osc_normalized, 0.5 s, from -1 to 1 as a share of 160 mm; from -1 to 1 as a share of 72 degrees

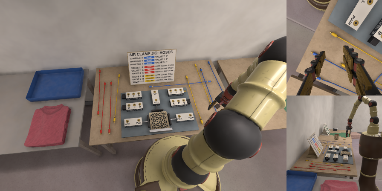R 287 -425 220, 2 -4 -100, 92 38 0, 47. Base. Camera 40 166 1102, 49 -14 -86, -29 -96 0

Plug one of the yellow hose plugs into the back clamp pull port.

[0.003, 0.023, -0.155, -0.022, 0.003, -0.499, 0.58, 0.000, 0.000, 0.000]
